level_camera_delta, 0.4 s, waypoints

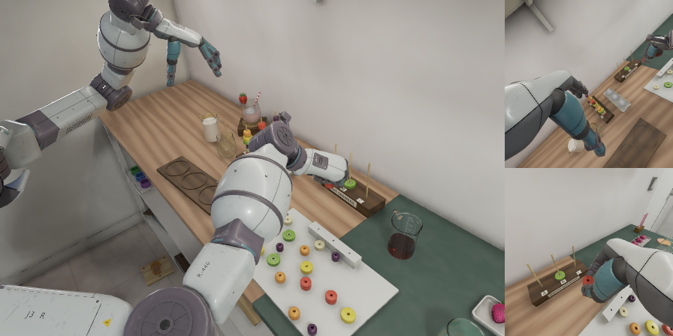R 148 603 712, 15 88 45, 94 2 -34, 8, tips 22 38 153, 23 79 154, 9 55 81. L -214 358 955, 0 100 0, -95 0 -32, 119, tips 22 14 152, 30 -130 154, 6 -130 154. Base. Camera 756, -7 60 80, 99 11 0

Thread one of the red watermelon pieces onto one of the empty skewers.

R576459524499534499492t502524491i504475491m500501498 L500500500500500500500 B500500500
